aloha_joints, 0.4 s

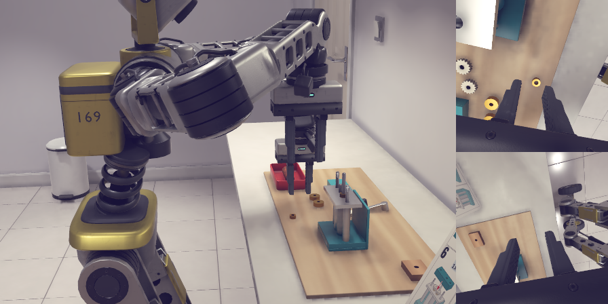R joints 120 70 -97 128 -69 100 -30, 317 -263 292, 0 0 -100, -100 1 0, 36. L joints 90 33 -107 113 83 -75 -10, 375 100 93, 0 0 -100, -100 0 0, 30. Torso joints 431. Base. Camera 140 -1178 581, 5 96 -29, 100 -6 -3
[1.577, 0.581, -1.867, 1.973, 1.456, -1.302, -0.166, 0.27, 2.089, 1.222, -1.694, 2.229, -1.202, 1.752, -0.532, 0.33, 0.431, 0.000, 0.000, 0.000]

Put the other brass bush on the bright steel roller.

[1.515, 0.635, -1.919, 2.005, 1.359, -1.251, -0.160, 0.27, 2.089, 1.221, -1.694, 2.229, -1.203, 1.752, -0.531, 0.33, 0.431, 0.000, 0.000, 0.000]
